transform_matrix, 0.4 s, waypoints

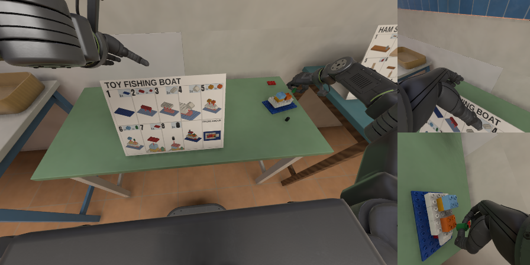R 623 -534 94, 25 -26 -93, 73 69 0, 5, tips 15 26 90, 15 49 92, 5 38 53, -8 35 47, -18 35 42. L 477 125 364, 53 -51 -67, -69 -73 1, 81, tips 13 10 103, 18 -89 104, 3 -89 105, -11 -90 102, -24 -88 86. Base. Camera 122 -7 532, 56 -5 -83, -10 -100 0
right matrix: -0.639 0.728 0.249 0.623 0.678 0.686 -0.264 -0.534 -0.363 0.000 -0.932 0.094; gripper: 0.005; thumb: 0.015 0.026 0.090; index: 0.015 0.049 0.092; middle: 0.005 0.038 0.053; ring: -0.008 0.035 0.047; little: -0.018 0.035 0.042
left matrix: 0.494 -0.685 0.535 0.477 -0.456 -0.728 -0.512 0.125 0.740 0.009 -0.672 0.364; gripper: 0.081; thumb: 0.013 0.010 0.103; index: 0.018 -0.089 0.104; middle: 0.003 -0.089 0.105; ring: -0.011 -0.090 0.102; little: -0.024 -0.088 0.086
base: 0.000 0.000 0.000

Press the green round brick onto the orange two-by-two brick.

right matrix: -0.644 0.727 0.238 0.622 0.679 0.686 -0.260 -0.533 -0.353 -0.006 -0.936 0.073; gripper: 0.000; thumb: 0.016 0.033 0.087; index: 0.017 0.041 0.088
left matrix: 0.493 -0.686 0.535 0.477 -0.455 -0.728 -0.512 0.125 0.741 0.009 -0.671 0.364
